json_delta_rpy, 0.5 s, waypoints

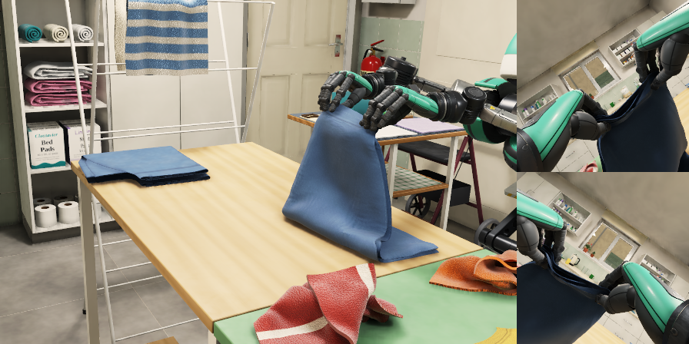R 777 -109 247, 77 17 -62, 60 15 79, 0, tips 15 39 124, 21 55 127, 2 53 126, -13 47 121, -27 49 109. L 781 21 238, 75 -23 -62, -59 18 -78, 0, tips 15 -38 125, 21 -54 127, 4 -52 126, -13 -47 121, -28 -49 110. Base. Camera 1565 903 478, -49 -82 -29, -86 50 3

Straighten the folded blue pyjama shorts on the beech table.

{"right": {"position": {"x": 58.3, "y": 0.9, "z": 10.0}, "rotation": {"roll": 0.2, "pitch": -0.4, "yaw": 0.4}, "thumb": {"thumb_x": 4.7, "thumb_y": 36.2, "thumb_z": -19.9}, "index": {"index_x": -2.2, "index_y": -25.0, "index_z": -11.8}, "middle": {"middle_x": 2.0, "middle_y": -11.6, "middle_z": -6.1}, "ring": {"ring_x": 0.2, "ring_y": 0.1, "ring_z": 0.1}, "little": {"little_x": 0.1, "little_y": 0.8, "little_z": 0.0}}, "left": {"position": {"x": 58.3, "y": 0.9, "z": 10.0}, "rotation": {"roll": -0.2, "pitch": -0.9, "yaw": -0.1}, "thumb": {"thumb_x": 5.4, "thumb_y": -40.7, "thumb_z": -22.3}, "index": {"index_x": -2.3, "index_y": 25.3, "index_z": -12.3}, "middle": {"middle_x": 1.4, "middle_y": 11.2, "middle_z": -6.1}, "ring": {"ring_x": 0.2, "ring_y": -0.4, "ring_z": 0.5}, "little": {"little_x": 0.0, "little_y": -0.8, "little_z": 0.0}}, "base": {"forward": 0.8, "left": 0.0, "turn_left": 0.0}}
